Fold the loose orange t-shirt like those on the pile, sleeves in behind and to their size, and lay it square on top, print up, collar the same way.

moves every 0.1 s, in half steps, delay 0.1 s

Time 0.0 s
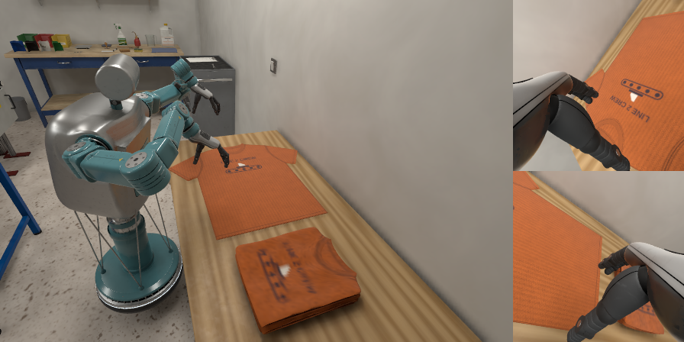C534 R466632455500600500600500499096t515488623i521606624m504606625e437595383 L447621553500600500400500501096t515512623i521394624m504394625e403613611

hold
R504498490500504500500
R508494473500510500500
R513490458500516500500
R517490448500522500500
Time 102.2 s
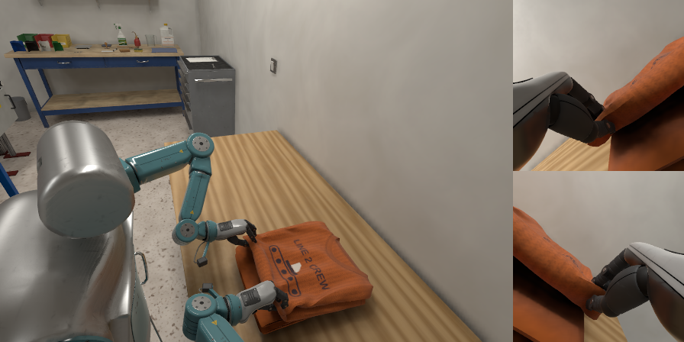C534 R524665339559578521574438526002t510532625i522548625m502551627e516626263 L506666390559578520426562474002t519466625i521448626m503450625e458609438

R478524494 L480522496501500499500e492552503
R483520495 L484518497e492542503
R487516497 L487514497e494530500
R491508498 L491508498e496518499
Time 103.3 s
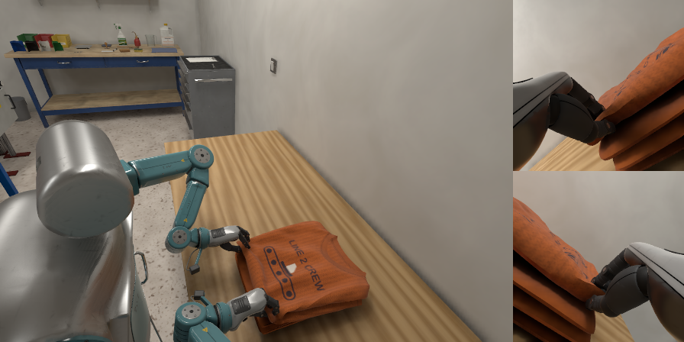C534 R519670338560577521573437525003t511531625i522548625m502550627e515631265 L501670388560577521427563475002t519466625i521448626m503450626e457621439

R499494499499500501500t504487500i501528503m501526500 L497496500499498501500t496517500i500475502m501476501e489514509
R499492499t504475500i501534501m501530500 L497494500t496528500i499471500m501464501e491512508
R500492500499500501500t503471500i499531499m502524499 L500492500499500501500t497530500i499469498m501473499e495502506
R500494500t501481499i498515497m502515498 L499494499t499521499i500485497
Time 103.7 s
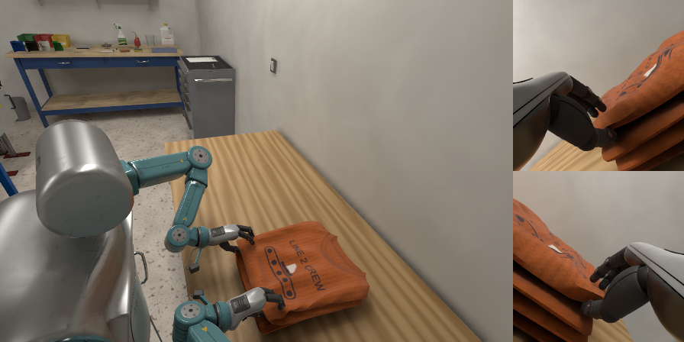C534 R518669337559578521574437526043t515518625i523577628m503577627e515630265 L501669388559578521427563473044t516481625i521423627m504420627e455623440

R500496500500500503500t500488499m501507499 L499496501500500503500t499514498i500495498m500497498
R499496499500500503500t500492499 L499496501500500503500t500510498
R499496499 L499496499
R500494500499500501500 L500494500499500501500t500498500
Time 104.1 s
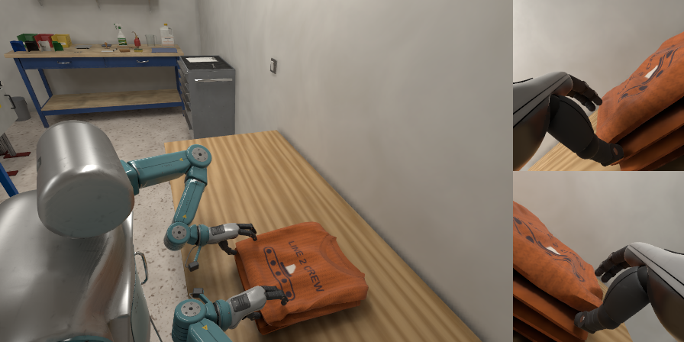C534 R518668337557579520575439526066t516505624i521587625m504586626e515630264 L500668388558579520425561474070t515498623i521414625m504414625e455622441

R500492500499500501500t500501500 L500494500t500494501
R500494500497500503500t500504501 L500494500500500503500
R499496499t500505501 L499494499499500504500
R499494499500500503500 L499494499
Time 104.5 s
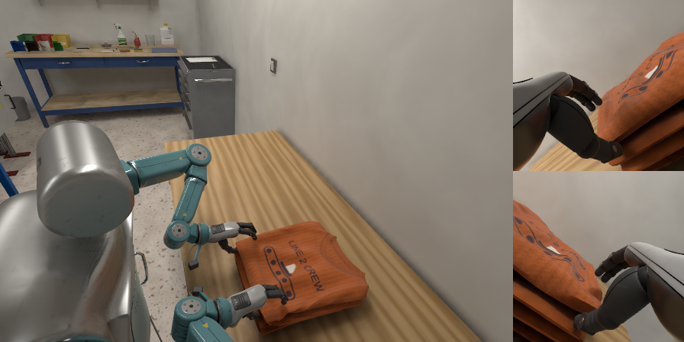C534 R518667337556580519576441527067t515505624i521587625m504586626e516629264 L500667388556580520424560473065t515494624i521414625m504413625e455622442

R500494500500500503500 L500494500499500501500
R500496500 L500496500499500501500
R499496501499500501500 L500498500500500503500
R497496500500500503500 L500498500500500503500
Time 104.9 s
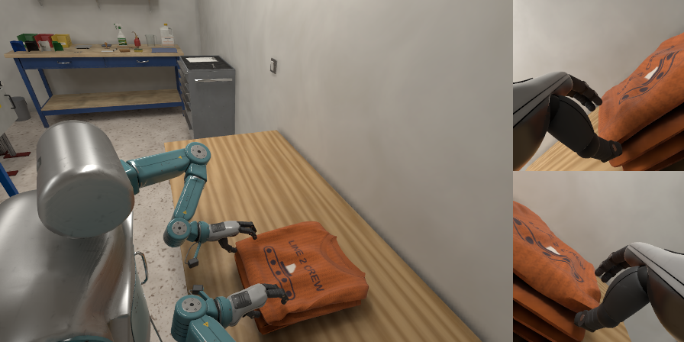C534 R518666337555581519577442527064t516507624i521587625m504586626e516628264 L500666388555581519423558473065t515493624i521414625m504413625e454621442

R500498500500500503500
hold
hold
hold
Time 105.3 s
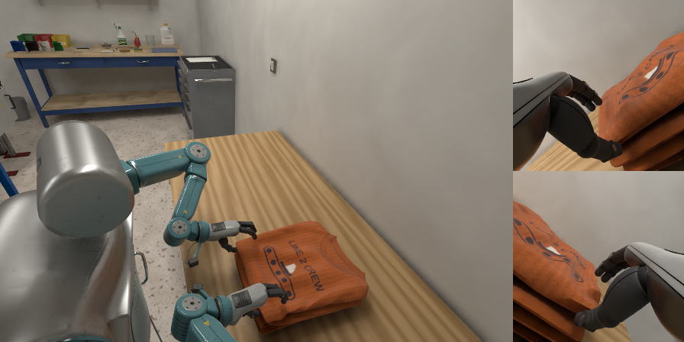C534 R518665337554582519578443527064t516507624i521587625m504586626e516628264 L500665388554582519423558473065t515493624i521414625m504413625e454620442

hold
R500498500499500501500t500497500i500503501m500503500 L501500499499500501500t500502500i500497500m500498500
R500498500497500503500t500492500i500508501m500509500 L503500500499500504500t500507500i500492500m500492500
R500500500499500504500t500486500i500513500m500513500 L503498500498500506500t500513500i500488500m500487500
R500500500498500506500t500485499i500514499m500516500 L501498501498500506500t501513500i500488500m500484500
R500498500499500507500t500489498 L501498499498500506500t501512499i500492500m500488500
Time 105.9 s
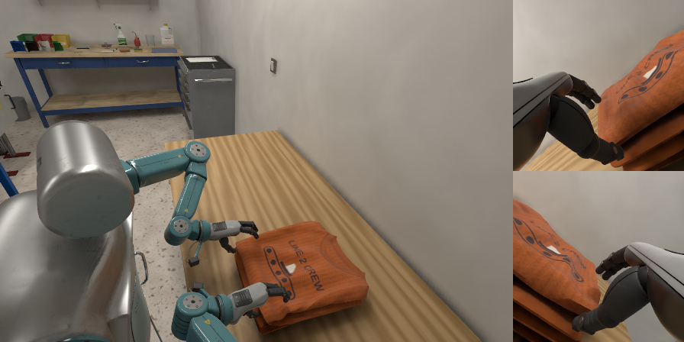C534 R518665337552583518579445528081t515499625i521595626m504595626e516627263 L500665388552583518421555472080t515500624i521406625m504406625e454620443

R501498501498500509500i500505499 L501498499498500509500i500496500
R503498500496500507500 L501496499498500509500t500503499i500496499
R503496500496500507500 L501496501498500509500
R501496501496500510500e502486494 L501496501496500510500
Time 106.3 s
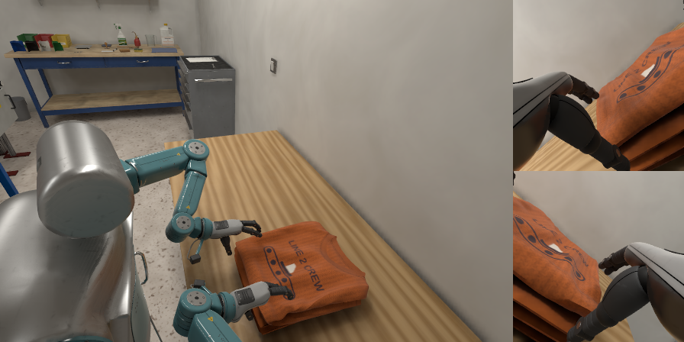C534 R518665337548586517582450529096t515488623i521606624m504606626e516626262 L500665388547586517419550471096t515512623i521396625m504394625e453619443

R501494501496500510500 L501494501495500512500
R504490501495500514500 L500488503494502516500e488474511
R507484501493500520500 L502482504493502520500e487466512
R508472499490500526500 L503470505492500525500
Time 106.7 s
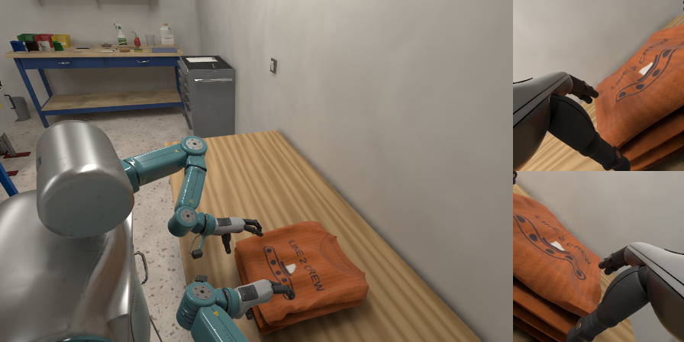C534 R518664337540591514585458530096t515488623i521606624m504606626e516623261 L500664388539591514414542470096t515512623i521394624m504394625e451615445

R510460498490500529500 L506460508490500526500
R510452498492500527500 L508452509489500528500
R510448498492498525500e499452486 L508450509490500526500
R514446494491494519500 L506446511493504520500
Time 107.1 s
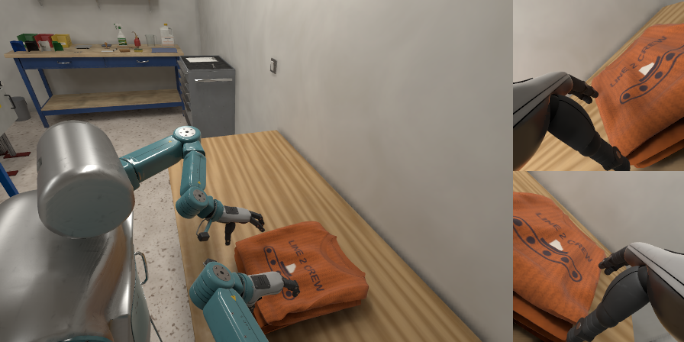C534 R519656337522597508592477532096t515488623i521606624m504606626e516616258 L501656389521597507408523468096t515512623i521394624m504394625e447607448

R515444489494492513500 L505444515497510513500
R516442485496490510500 L503440524498510509500
R519438482498490509500 L502440528498510509500e461468516
R521438479498492506500 L503438530498510509500e463470515
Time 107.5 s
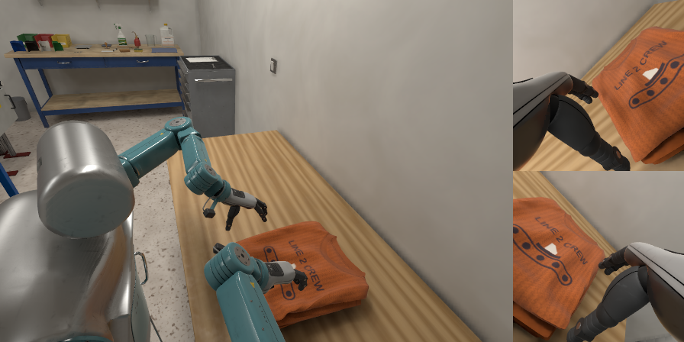C534 R522645335510599504592489538096t515488623i521606624m504606626e515608253 L501644393510599503405511472096t515512623i521394624m504394625e441600451

R523438477498492506500 L503438532499510507500e465472512
R524440476496492507500 L504440535499508507500
R524442476496492507500 L504442535498506506500
R521444476498494506500 L501444533498506506500
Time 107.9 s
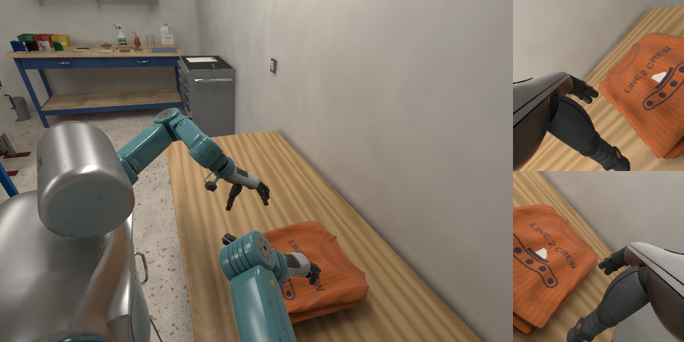C534 R526632330504600502590495544096t515488623i521606624m504606626e512602247 L502631399505600501402505479096t515512623i521394624m504394625e434594454

R520448478497494503500 L500448530499506504500
R517456481497494503500 L503456527499506504500
R516464485 L503464524499504504500
R509480490499498501500e494486495 L501480514
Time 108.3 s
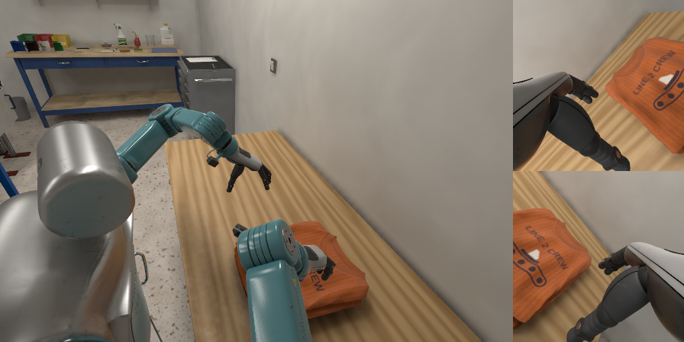C534 R530620325501600500587499549096t515488623i521606624m504606626e511599244 L502620406501600499401501483096t515512623i521394624m504394625e430592455

R503492497
L500500500
hold
hold
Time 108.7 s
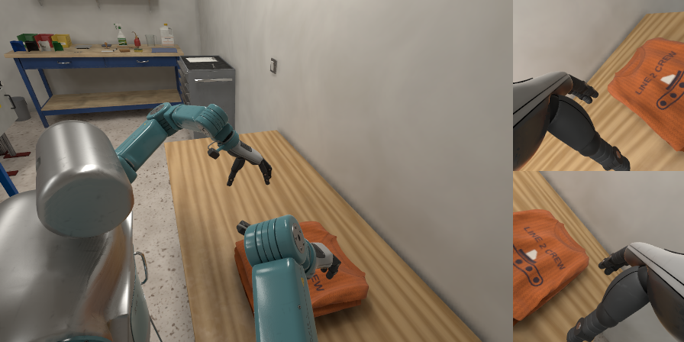C534 R531618324500600500587500550096t515488623i521606624m504606626e510597243 L502618407500600499401500484096t515512623i521394624m504394625e429591455

hold
hold
hold
hold
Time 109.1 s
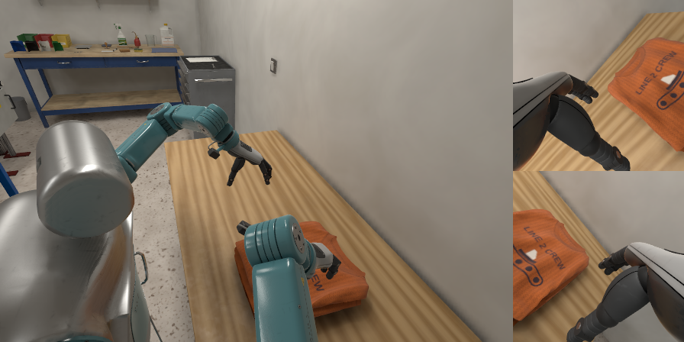C534 R531618324500600500587500549096t515488623i521606624m504606626e510597243 L502618407500600499401500484096t515512623i521394624m504394625e429591455

hold
hold
hold
hold
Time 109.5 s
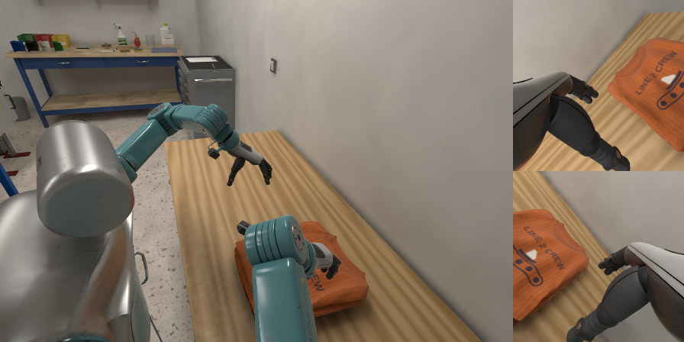C534 R531618324500600500587500549096t515488623i521606624m504606626e510597243 L502618407500600499401500484096t515512623i521394624m504394625e429591455

hold
hold
hold
hold
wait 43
done
